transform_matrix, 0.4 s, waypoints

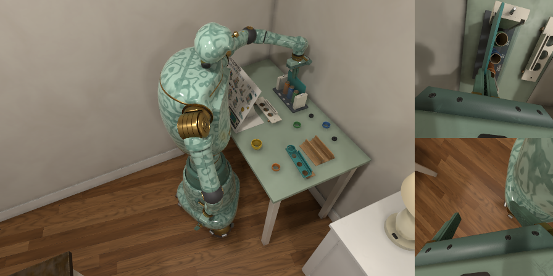R 22 -298 480, -41 -5 -91, 20 97 -15, 110. L 466 527 911, 4 -6 -100, -84 -54 0, 3. Base. Camera 308 -869 1956, -20 61 -77, 97 21 -8
right matrix: -0.892 0.198 -0.406 0.022 0.239 0.969 -0.054 -0.298 0.382 -0.145 -0.912 0.480; gripper: 0.110
left matrix: 0.543 -0.839 0.037 0.466 -0.837 -0.544 -0.060 0.527 0.070 0.002 -0.998 0.911; gripper: 0.003
base: 0.000 0.000 0.000

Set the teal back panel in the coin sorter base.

right matrix: -0.893 0.198 -0.405 0.022 0.239 0.969 -0.054 -0.298 0.382 -0.145 -0.913 0.480
left matrix: 0.543 -0.839 0.036 0.465 -0.837 -0.544 -0.051 0.527 0.063 -0.002 -0.998 0.866; gripper: 0.000
